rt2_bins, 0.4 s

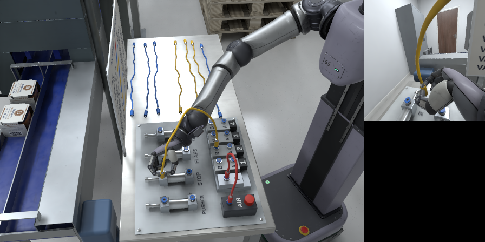R 708 39 93, 39 75 -53, 91 -41 7, 1, tips 14 29 90, 15 48 92, 5 38 52, -8 36 47. Base. Camera 878 551 893, -29 -62 -73, -91 42 -1

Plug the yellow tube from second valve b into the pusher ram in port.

0 135 151 118 135 130 128 255 129 127 128 128 128 128 128 128 128 128 128 128 128 128 128
